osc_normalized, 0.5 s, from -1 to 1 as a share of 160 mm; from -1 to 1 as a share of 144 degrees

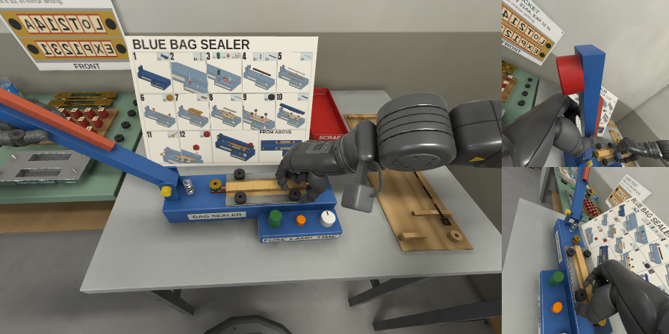R 395 -114 88, 0 1 -100, 64 77 0, 18, tips 15 23 125, 15 70 126, 6 43 74, -10 40 66, -22 39 60. L 432 269 243, -3 -99 -17, -100 3 0, 16, tips 15 -24 124, 15 -66 126, 6 -45 62, -10 -43 55, -22 -41 51. Base. Head -4 40. Camera 165 -5 447, 64 -5 -77, -7 -100 1

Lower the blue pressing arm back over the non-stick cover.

[-0.003, -0.001, -0.009, 0.000, 0.000, -0.055, 1.00, 0.001, 0.052, 0.000, 0.002, -0.055, -0.005, 0.000, 0.000, 0.000, 0.000, 0.000, 0.000, 0.000, 0.000, 0.000, 0.000, 0.000, 0.000, 0.000, 0.000, 0.000, 0.98, 0.000, 0.000, 0.000, 0.000, 0.000, 0.000, 0.000, 0.000, 0.000, 0.000, 0.000, 0.000, 0.000, 0.000, 0.000, 0.000, 0.000, 0.000, 0.000, 0.000]
